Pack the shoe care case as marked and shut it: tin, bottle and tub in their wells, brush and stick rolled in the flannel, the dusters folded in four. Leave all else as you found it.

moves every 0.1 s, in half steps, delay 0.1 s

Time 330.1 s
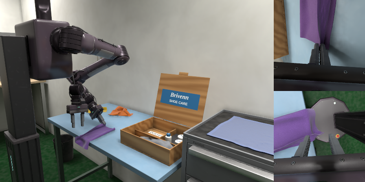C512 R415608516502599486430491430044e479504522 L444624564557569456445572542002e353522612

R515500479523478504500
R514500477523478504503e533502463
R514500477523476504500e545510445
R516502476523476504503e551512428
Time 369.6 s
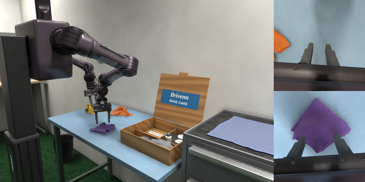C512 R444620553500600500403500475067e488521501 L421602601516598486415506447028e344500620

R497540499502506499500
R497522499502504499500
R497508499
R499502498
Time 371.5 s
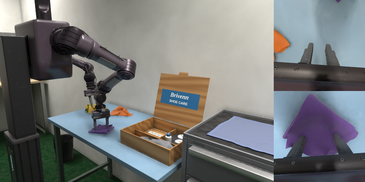C512 R441627550500600501413501451067e487523502 L421602601516598486415506447028e344500620

R490504480500462500500
R490504480500462500500
R490504480500464500500
R490504480500464500500
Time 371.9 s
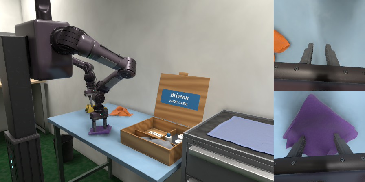C512 R439627546500600501432500426067e487521503 L421602601516598486415506447028e344500620

R491504482500462500500
R491502482500462500500
R490504480499464498500
R491504482499464498500
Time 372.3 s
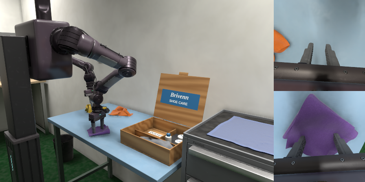C512 R437627543500600501455501411067e488519504 L421602601516598486415506447028e344500620

R490504480500462500500
R490504480500462500500
R492504480500462500500
R490504480500462500500
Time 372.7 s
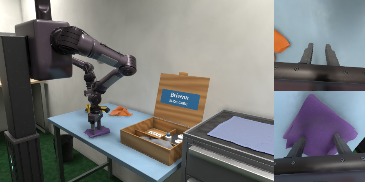C512 R435627541500600501478501402067e488518505 L421602601516598486415506447028e344500620

R491504482500464500500
R491502482500464500500
R490504480500462500500
R491504482500462500500
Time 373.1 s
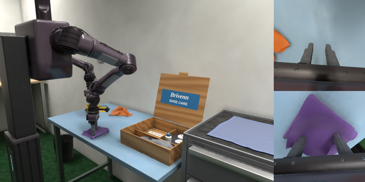C512 R432627537500600501509501400067e487516507 L421602601516598486415506447028e344500620

R492502481500464500500
R490502480500464500500
R490504480500462500500
R491504482500462500500
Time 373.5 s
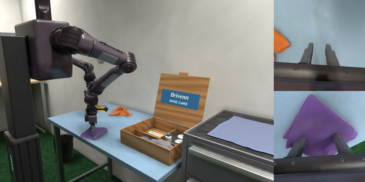C512 R431627534500600500533501406067e487515508 L421602601516598486415506447028e344500620

R491504482500464500500
R490504480500464500500
R490504480500462500500
R491504482500462500500
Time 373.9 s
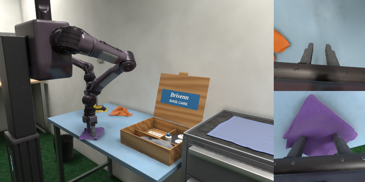C512 R428627531500600500561501420067e486513511 L421602601516598486415506447028e344500620

R491504482500464500500
R492504481500464500500
R492504481500466500500
R493504483500472500500
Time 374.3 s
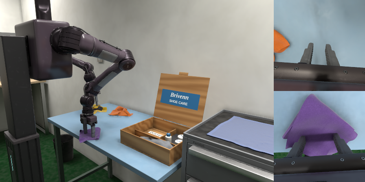C512 R426627528500600500580500440067e484511514 L421602601516598486415506447028e344500620

R495504487500478500500
R496504491500484500500
hold
hold
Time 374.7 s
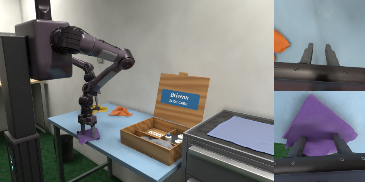C512 R425627526500600500588500452067e483510515 L421602601516598486415506447028e344500620

hold
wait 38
R500486496500504500500e508502488
R500472494500508500500e520508470
R498458490500514500500e527512459
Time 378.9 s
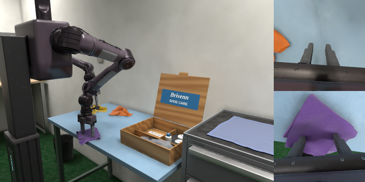C512 R425624525500600500586500449067e486511512 L421602602516598486415506447028e344500620

R499448487500522500500e528502463
R498456486503526503500e525496466
R500472483507530506500
R501484476509530507500
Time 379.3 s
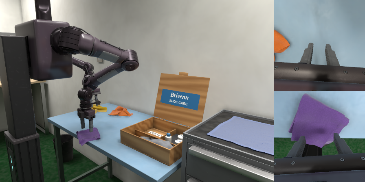C512 R425615523497600503575504434067e491512503 L421602601516598486415506447028e344500620

R503488471512530508503
R503492464512530508500
R502492462513530510500e527502411
R500492463513530510500e525508391
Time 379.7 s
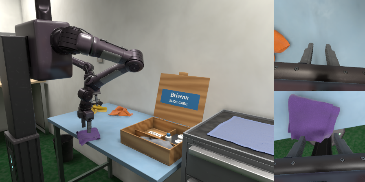C512 R426613516493599513557515419067e498512487 L421602601516598486415506447028e344500620

R500494463512530508500e518512378
R498496464512530508500e509506378
R496498465513530510500e498498384
R494498470513530510500e490496396
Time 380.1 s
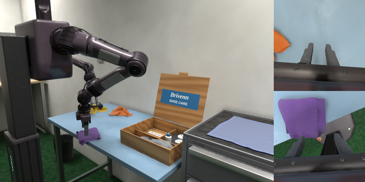C512 R426612508490597523535525410070e500513461 L421602601516598486415506447028e344500620

R492500475515530509500e484500407
R490506476516526513500e478502420
R488514475518524517503e478502429
R486520476518524518500e475508443
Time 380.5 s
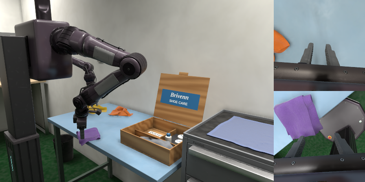C512 R424613503488593534515536408070e497514446 L421602601516598486415506447028e344500620

R486526476518524518500e475512454
R487528477516524517500e473518466
R487530479516524517500e476520473
R490528485518526517500e476524477
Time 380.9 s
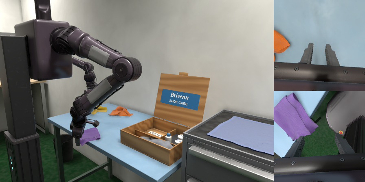C512 R422619498483586548492547412073e491516436 L421602601516598486415506447028e344500620

R492524490517524515500e475526482
R492520497519520503500e471536488
R494516502519518488503e461552494
R494514507518518480500e453564502
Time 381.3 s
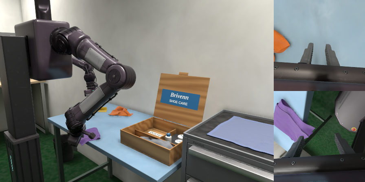C512 R420624496490576564475560424073e483526431 L421602601516598486415506447028e344500620

R492514512518518475500
R490512517518516475500
R491512521518516475500e431562506
R494510522517516478500e428552499
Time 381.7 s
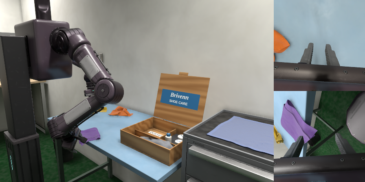C512 R419628500512567574478574436076e469541433 L421602601516598486415506447028e344500620

R493506520514514481500e435540494
R494504517510510487500e448528495
R496502512507508491500e464516497
hold
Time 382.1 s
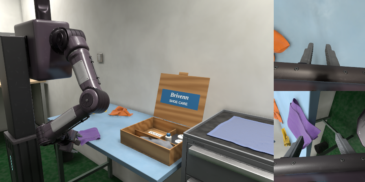C512 R418629504525558577482581445076e458547432 L421602601516598486415506447028e344500620

hold
hold
R500502504
R500502511500500500503e495500498
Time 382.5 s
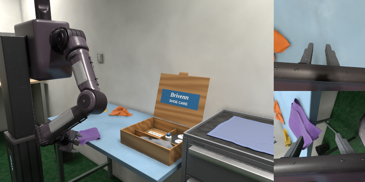C512 R418629504525558577482581445076e457548432 L421602601516598486415506447028e344500620

R499502518e493502499
R499502520
R502504525
R503502529502500499500
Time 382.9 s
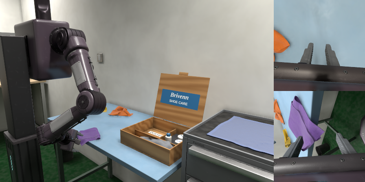C512 R418629508525558577482581445079e456548432 L421602601516598486415506447028e344500620

R503502529
R504502526
R506500526
R507498527500500500503
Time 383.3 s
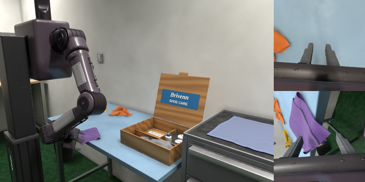C512 R419630516526557578482582446079e456550435 L421602601516598486415506447028e344500620

R507498527
R508498525500500500484
R508492519
R504486509500500500464
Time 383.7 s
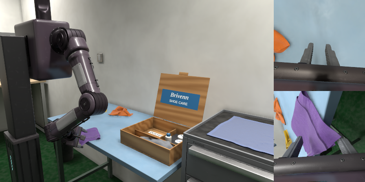C512 R421630521526557578482582445082e457551437 L421602601516598486415506447028e344500620

R498482496
R495482489500500500460
R495486489500500500474
R497490493
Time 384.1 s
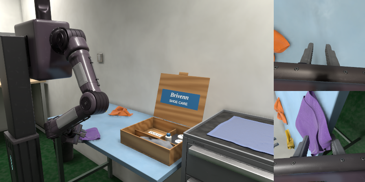C512 R421626521526558578482582445041e458550436 L421602601516598486415506447028e344500620

hold
hold
hold
R499498498
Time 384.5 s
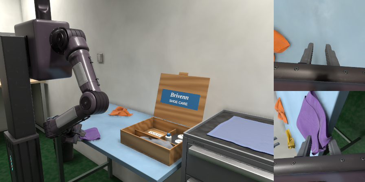C512 R420625520526558578482582445037e458549435 L421602601516598486415506447028e344500620

R498498496502500499464
R498498494
R495498493
R496504491
R495510489
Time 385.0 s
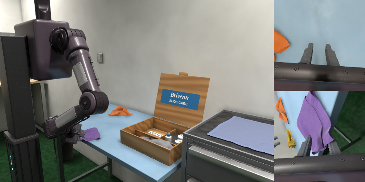C512 R420625519526557578482582446037e458549435 L421602601516598486415506447028e344500620

R496510491
R498508494
R497508493
hold
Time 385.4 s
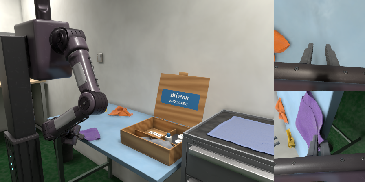C512 R420626518526556579482583447005e457550435 L421602601516598486415506447028e344500620

hold
hold
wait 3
R498494496493500503500e512498504
R499480498489500505500
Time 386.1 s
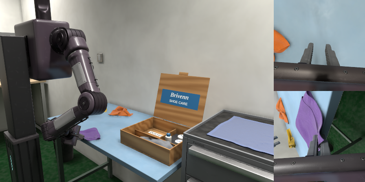C512 R420626518526556579482583447005e457550435 L421602601516598486415506447028e344500620

R503466503484500504500
R507454508484500504500
R509448511484498504500
R510444515487498505500
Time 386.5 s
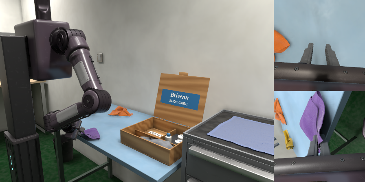C512 R421618519524566572479575438005e463546433 L421602601516598486415506447028e344500620

R515444520487496505500
R518446523486496503500
R521448524484496504500e531486511
R521448524484494504500
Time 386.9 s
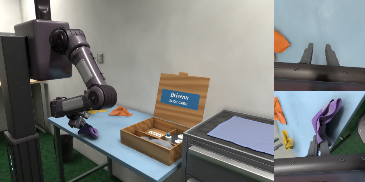C512 R424606524520574564479567429005e469542434 L421602601516598486415506447028e344500620

R524448523488494503500
R525448520488492503500
R530450516489492505500
R532452511491492504500
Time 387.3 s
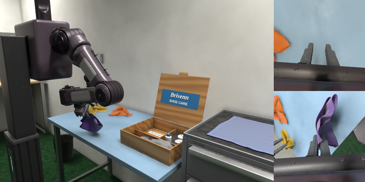C512 R429596529515580558481560422005e474539435 L421602601516598486415506447028e344500620

R530458505492492501500
R522472500494494500500
R507488497
hold
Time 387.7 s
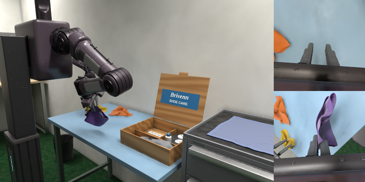C512 R437587531511584553484555418005e482526430 L421602601516598486415506447028e344500620

hold
R495500498
hold
hold
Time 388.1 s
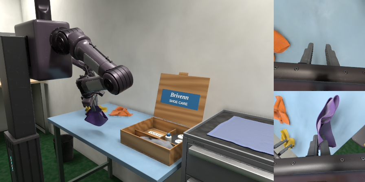C512 R437587531510584553484554418005e482526430 L421602601516598486415506447028e344500620

hold
hold
R492500497
R491500495
